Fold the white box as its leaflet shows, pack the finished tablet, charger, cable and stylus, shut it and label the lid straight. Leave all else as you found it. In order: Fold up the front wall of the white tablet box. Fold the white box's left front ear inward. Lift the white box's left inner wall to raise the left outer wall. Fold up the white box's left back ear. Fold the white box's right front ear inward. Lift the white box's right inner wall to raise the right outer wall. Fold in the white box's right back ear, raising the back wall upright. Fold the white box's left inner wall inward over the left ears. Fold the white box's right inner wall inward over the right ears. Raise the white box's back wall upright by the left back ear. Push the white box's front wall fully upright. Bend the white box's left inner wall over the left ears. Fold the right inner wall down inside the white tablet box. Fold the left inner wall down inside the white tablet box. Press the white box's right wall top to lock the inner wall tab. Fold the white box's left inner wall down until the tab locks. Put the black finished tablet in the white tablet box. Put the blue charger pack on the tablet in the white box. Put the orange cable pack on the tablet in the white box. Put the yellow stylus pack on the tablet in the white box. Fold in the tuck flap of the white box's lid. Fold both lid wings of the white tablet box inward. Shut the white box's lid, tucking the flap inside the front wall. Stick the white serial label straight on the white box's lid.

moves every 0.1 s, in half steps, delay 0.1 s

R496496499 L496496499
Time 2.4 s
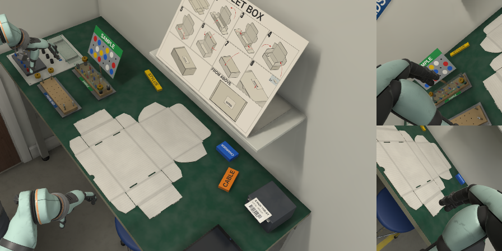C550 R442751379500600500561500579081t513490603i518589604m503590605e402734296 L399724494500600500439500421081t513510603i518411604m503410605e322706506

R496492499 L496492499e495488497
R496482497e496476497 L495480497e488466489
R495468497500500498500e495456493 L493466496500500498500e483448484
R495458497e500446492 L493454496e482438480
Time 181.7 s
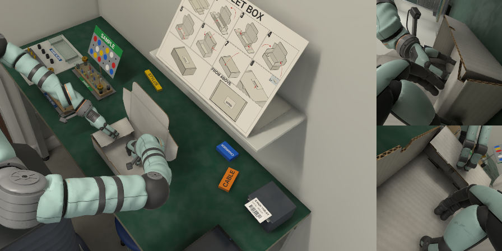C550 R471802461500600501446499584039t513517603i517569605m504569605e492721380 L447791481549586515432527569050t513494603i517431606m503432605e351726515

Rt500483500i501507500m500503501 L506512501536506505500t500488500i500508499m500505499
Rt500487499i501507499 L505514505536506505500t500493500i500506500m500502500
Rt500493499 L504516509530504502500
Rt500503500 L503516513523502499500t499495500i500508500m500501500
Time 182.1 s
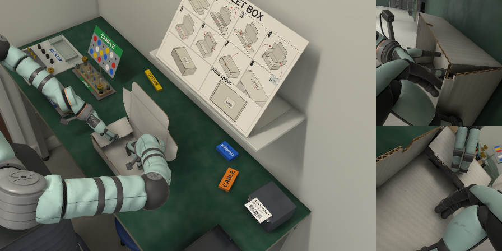C550 R471802460500600501446499584061t513499604i518572606m504573605e492722380 L448794481547581534435506576043t514489604i517432605m503436605e354728514

Rt500507500m499502501 L501512515517502497500t500495500m500503500
Rt500509500 L500510512513502495500t500495500i500507499m500504500
Rt500510500i500499500 L498508512507502493500t500495500i500506499m500504500
Rt500510501 L496508511501502494500t500496499i500506499m500504499
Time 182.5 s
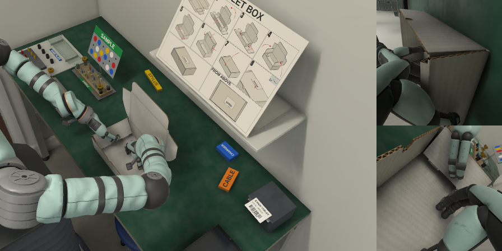C550 R471802461500600501446499584062t513500604i518577605m504572604e492721380 L449796484550575544437497577033t513483604i517437605m503438605e353732513

Rt500509500i499497501 L498506510497502493500t500495499i500506499m500504499
Rt500509500i499496501m500501502 L498506510t500495499i500507499m500504500
Rt500509500i499496501 L498504508498498498500t500495499i500507499m500503500
Ri499495500m500502502 L499502506t500494499i500507499m500503500
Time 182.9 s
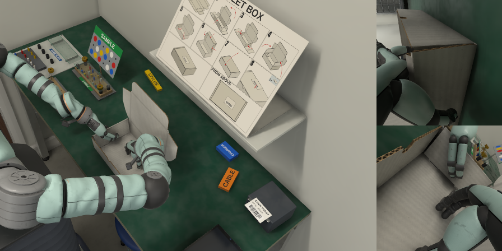C550 R471802461500600500446500584057t512505604i518576605m503572605e492721380 L448798486554573543438499578023t513478603i518442605m504443604e351733512

Rt501507500i499495500 L497500505500496498500t500494499i500507499m500504500
Ri499495500 L497502505t500494499i500507499m500504500
Ri500496500 L499502504502498500500t501493498i499508498m500505499
Rt500504501i500496500m500502502 L504502503t501493498i499509498m500506498
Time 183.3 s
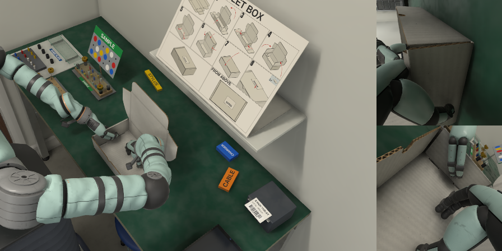C550 R471802461500600501446499584052t513508604i517573605m503572605e492721380 L448799487553572544436500577014t513472602i518446604m504445605e349735511

L504502503500500500500t501493498i499509497m500506498
Lt500494499i500509498
Rt500502500i500501500 Lt500493498i500509497m500505499
Ri500502500 Lt501491497i500510497m500506499
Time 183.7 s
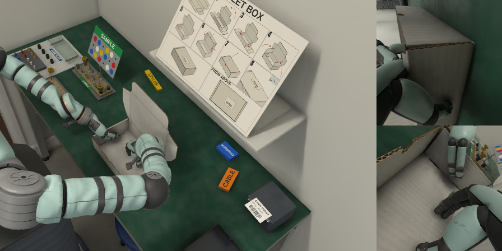C550 R471802461500600501446500584049t513509605i517569605m503572605e492721380 L448799487553572544436500577005t514467602i518449604m503449604e350735511

Rt500501500 Lt501490496i499512496m500507498
Lt501488496m501508498
Rt500500501i500501500 L499502506t501487494i499513495m501508497
Lt502486494
Rt500499500 Lt502485493i500514494
Lt502485493i500515494m500509496
R501512496t500497500i500502500m500504501 Lt502484492
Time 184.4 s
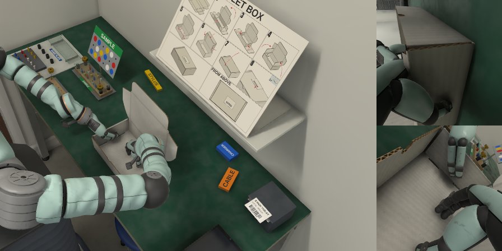C550 R471802461500600500446500584050t513509605i517572605m503572605e492721381 L448799487553572544436500577004t514466602i518450605m504449605e350735511

R498496498t500496500m500505501 L502502500
R496474501t500501500i500497500m500498501 L503502496t501487494i498513495m500508497
R490446516498498500500i500498500m500498499e509454518 Lt501489496i498510496m500506498
R483428531496496497500t500508499i500496500m500496498 L500500498t501490497i498508498m500504499
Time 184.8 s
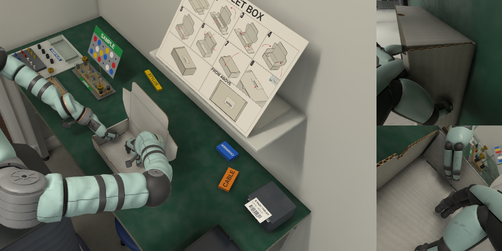C550 R470799461500600500445500584052t513508605i517571605m503573606e493719381 L449799486553572544436500577004t514468602i518452604m503451604e350735511

R473428552495494497500t500500499m500498499 Lt501491497i499507498m500503499
R464436568t500504500i500493500m500493500 Lt501492497i500506498
R458452575499496496500t500508500i500488500m500488500 Li500505498
R456468575499494494500t500511500i500488500m500488500 Lm500502499
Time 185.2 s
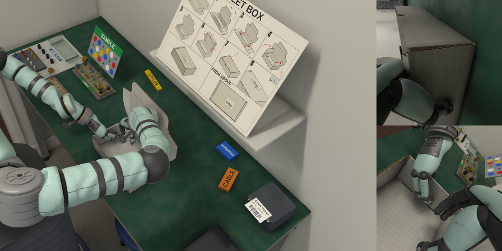C550 R464784474502600497443504582042t513512604i517566605m503567605e491709391 L449799486553572545436500577005t513468603i518451605m503451605e350736510

R460482563499494496500t500511500i500488500m500488500
R468496546t500510500i500494500m500495500 Lt501493497
R480506529502498500500t500503500i500495500m500495500 Lt501493498i500505498
R489510512t500503500m500496500
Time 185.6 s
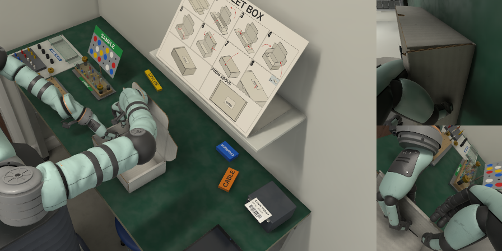C550 R456782487505600496440506580017t513525604i517554606m503555605e482709404 L448799486553572545436500577005t513468602i518451605m503450605e350736510

R495508503i500497500m500499500
Rt500506498i500495498m500498499 Lt501492497m501504499
Rt500501500i500499500m500499500
Rt500504499i500498499m500498500
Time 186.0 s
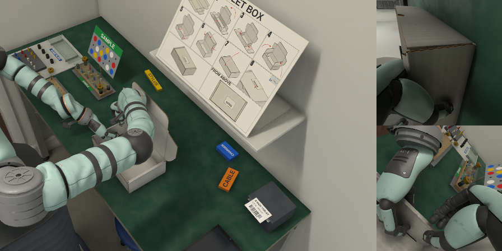C550 R455784488505600497440505579012t513527604i517550605m504552605e480711406 L449799486553572545436500577005t513468603i518451604m503450605e350736510

Rt500507498i500496499m500497499
Rt500499500i500502500m500500501
Rt500497501m500501500
hold
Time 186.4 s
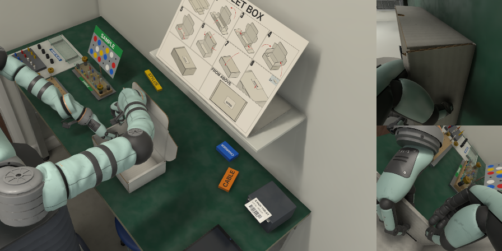C550 R455784488505600497440505580006t513531603i517549604m504550605e480711406 L449799486553572545436500577005t513468602i518451604m504450605e350736510

hold
R501496496
hold
R500498498
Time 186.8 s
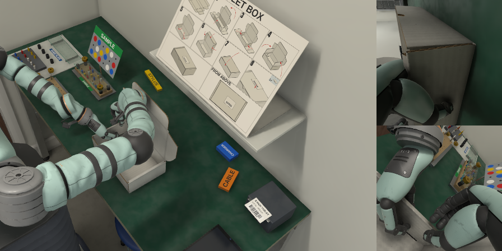C550 R456784488505600497440505580011t513528604i517551605m503551605e480711406 L449799486553572545436500577005t513468602i518451604m504450605e350736510

R500498498 Lt502492498
hold
R501500496
R501506496
R501508496e497502504
R501508496
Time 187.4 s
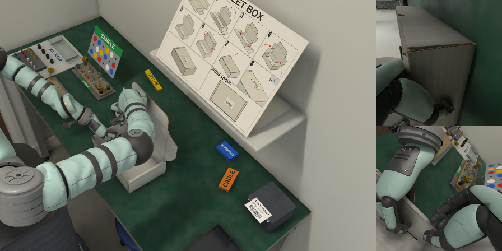C550 R456785488505600497440505580011t513527604i517551605m503551605e480712405 L449799486553572545436500577005t514468603i518451604m504450605e350736510

R500508498
R501512496
R501514496
R503518495i501502501
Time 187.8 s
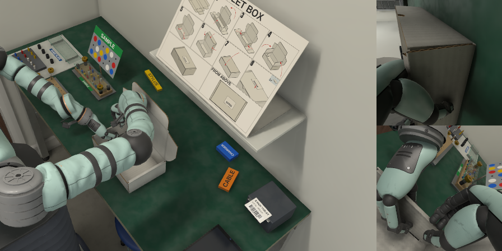C550 R456786488504600497440505580011t513527604i517550604m503551605e480712406 L448799486553572545436500577005t514468603i518451604m504450605e350736510

R503518495i501503502m500501501
R501516496 Lt503491497i499506499
R501516496i501506502 Lt503495498i499503499m500503499
Ri501508503 Li499504499
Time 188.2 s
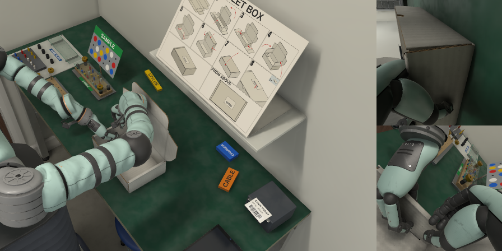C550 R456787488504600498440504580008t513527604i518547604m504549603e479713406 L448799486553572545436500577005t513468603i518451605m504450606e350736510

Ri501509503m500504503 L502500498t503493498
Ri501510503 Lt502495499i500503499
Ri501511503m499505504 Lt503494498i500503499
Ri500512503 Lt503492498i500504499
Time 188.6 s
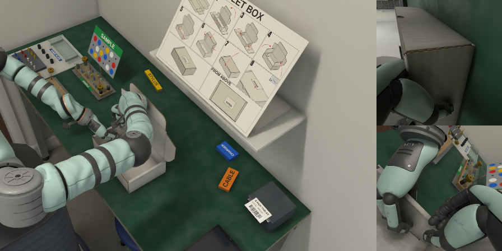C550 R456787488504600498440504580008t513527604i518546604m504549603e479713406 L448799486553572545436500577006t513469603i517451605m504450606e350736510

Ri500513503m499506504 Lt503491497i500505499
Ri501514503 Lt503490496m500504498
R501514496i501515503m499507505 Li500505498
R500508498i501515503
R500506498i501515503 L502498498t502495498i500502499m500502499
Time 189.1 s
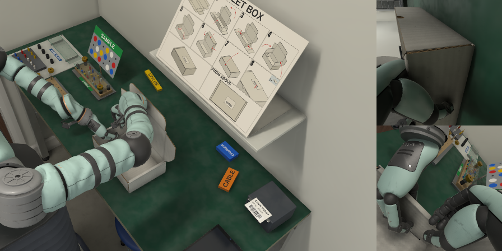C550 R456787488504600498440504580009t513527604i517548604m503550604e479713406 L448799486553572545436500577005t513469603i518451605m504450605e350736510

Ri501515503m500507504 Lt500500501i500500501m500499500
R500498498t500498500i501517502m500509503 Lt500501500i500498500m500498500
R498484498m500509503 Lt500501500i500497500m500497500
R506470481501506496500t500495500i500516500m500510501 L500496498t500499500i500499500m500499501
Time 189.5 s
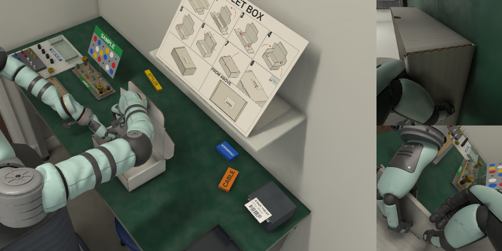C550 R456786487504600498440505580012t513527604i518552606m503552606e480712405 L449799486553572545436500577008t513471604i518451606m504450605e350736510

R520464445504514491500t500494500i500507499m500503498 L499492496t500499499i500499500m500499500
R528468416506518489500i499495499m500499497 L495488493t500505500i500493500m500493500
R532480403508520489500i500491499 L495484493t500508501i500492500
R534488403508520489500t500498500i500492499 L486464487497500505500t500507501i500495500m500495500
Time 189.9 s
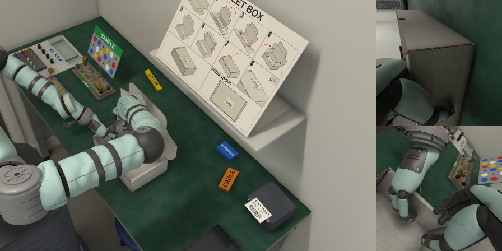C550 R460780478510599500447506585030t513522604i518567606m503561607e489699398 L449798486553572544436500577012t513472603i518448605m504447605e350735511

R534494405506520491500 L472434476489500514500t499507501i500495500m500495500
R535498407506520491500 L466428477484498517500t499506500i500496500
R537496410508520489500 L474446487487492514500i500496500m500496500
R537496410509520487500 L480462496489488512500t500504500i500497500m500497500
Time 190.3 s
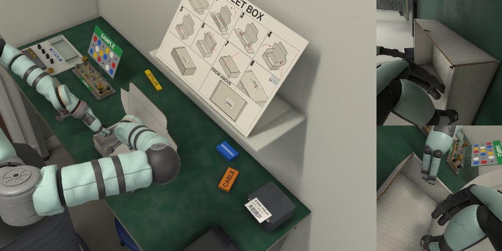C550 R468779458518598504461504592027t513520604i518559605m503559606e498696379 L443787482547579540435500576028t513481604i518440605m504440605e349725516

R535496409509520487500 L484466501492486511500t500503500i500497500m500497500
R527496430506516491500 L486474499494488507500
R513498466 L492488498497494504500
hold
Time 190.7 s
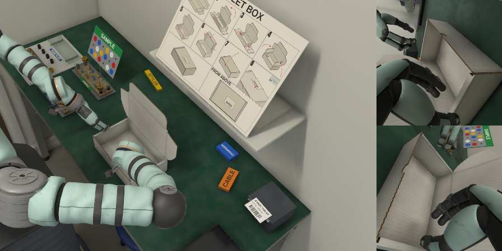C550 R476778439527596507475500597027t513520604i518559605m503559606e501701356 L439781482537584539428500570036t512485604i518436605m504436605e348720518

R498500502
hold
R498498500500502500500
hold
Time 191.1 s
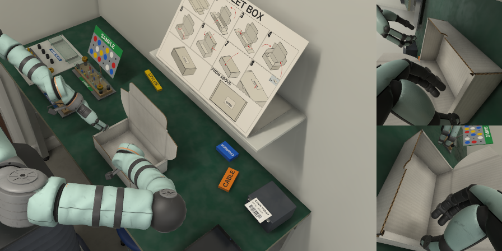C550 R477778439527596506475500597027t513520604i518559605m503559606e501701355 L439781482536585538428500569037t512485604i518436605m504436605e348719518

L496496497
L496496497
hold
hold
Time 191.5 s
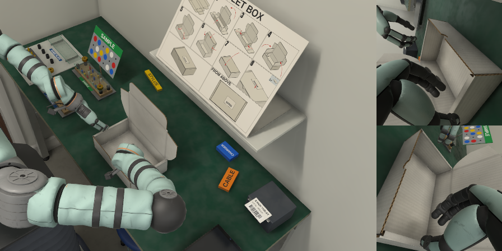C550 R477778439527596506476500597027t513520604i518559605m503559606e501702355 L439780482537585538428500569037t512485604i518436605m504436605e348719518

hold
Rt500497501i499504501m500496498
Rt500488502i498514502m501485488
Rt500478501i496523500m501478472
Rt500474498i496523498m501484468
Ri497516497m501493474
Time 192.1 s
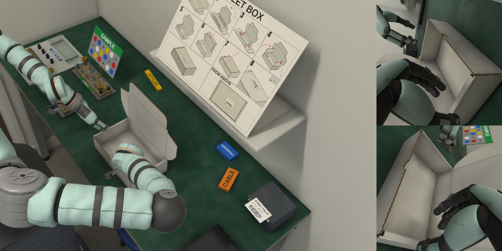C550 R477778439527596506476500597037t513509606i516573607m504544592e501702355 L439780482537585538428500569037t512485604i518436605m504436605e348719518

Rm501498484
Rm501499492
Rm500500495
R501496494500502500500t500506501i499498501m500500498 L498496500498498500500
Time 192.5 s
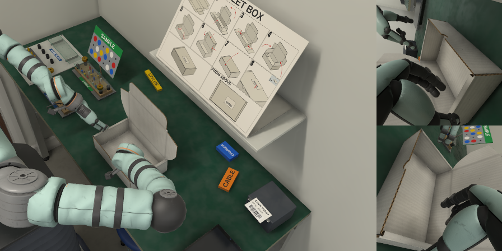C550 R477778439527596506476500597059t512491604i513588604m505537565e501702355 L439780482537585538428500569037t512485604i518436605m504436605e348719518

R514498472503512505500t500510498i499492500 L494494507491488502500
R527498450506526509500t500513493i499489496 L489490514487476503500
R533498439506532511500t500513488i500487490 L488488518485472505500
R533500437506532511500t500509488i500489487 L488488518483470505500
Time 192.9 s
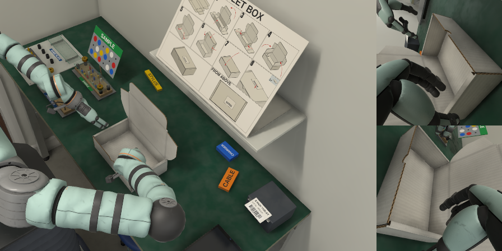C550 R480778433524597506486498599045t513501602i512580604m505537563e501702348 L438780484532588536422502562037t512485604i518436605m504436605e346720518

R533500439508532512500t500505499i501494499m500500499e485496432 L488488518483470505500
R533498439508532512500t500500499i500501499e483490435 L488490520483470505500
R533498437506532511500t500502498i500500499 L487490522483470505500
R533500437506532511500t500509496i501491495m500500499 L488490520483470505500
